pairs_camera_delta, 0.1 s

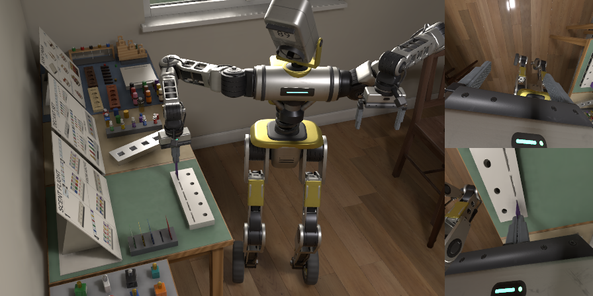R -174 42 1795, -1 80 59, -95 18 -25, 0. L 478 -72 1481, 0 80 60, -100 -2 2, 110. Base. Camera 2015, 0 -80 -60

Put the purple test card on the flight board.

R: position x=+0 y=+4 z=+3 | L: position x=+0 y=+0 z=+0
